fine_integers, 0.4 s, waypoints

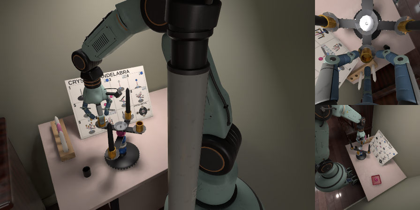R 422 101 232, -5 -5 -100, -16 99 -4, 46, tips 0 -31 146, 27 16 147, -26 15 147. Base. Camera -165 403 769, 54 -59 -59, -70 -71 7
42172,10070,23187,2477,-30806,705,4573,0,-3090,14649,2695,1554,14667,-2641,1544,14660,0,0,0

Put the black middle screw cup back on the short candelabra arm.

39818,16262,24753,5363,-30521,486,4587,0,-3103,14647,2710,1564,14661,-2636,1565,14655,-3,-2,1
